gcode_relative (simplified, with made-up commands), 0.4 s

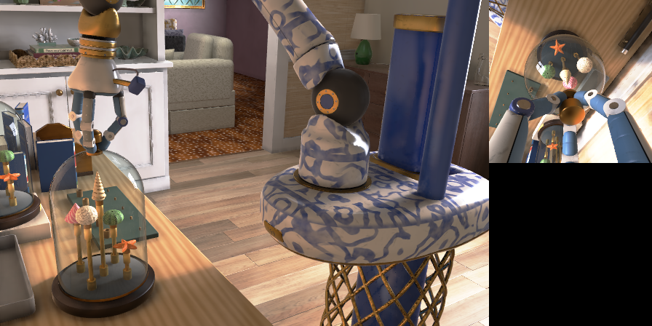R 509 -123 294, 11 2 -99, 99 0 11, 12, tips 0 -14 146, 13 7 147, -13 6 147. Base. Camera 702 705 547, -49 -81 -33, -86 51 4

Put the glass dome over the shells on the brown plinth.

G91 G1 X0.0 Y0.5 Z-5.0 A0.0 B0.0 C0.0 S0.0
M100 (thumb) 0.0 -6.1 2.7
M100 (index) 9.1 4.8 6.1
M100 (middle) -7.2 4.8 4.3
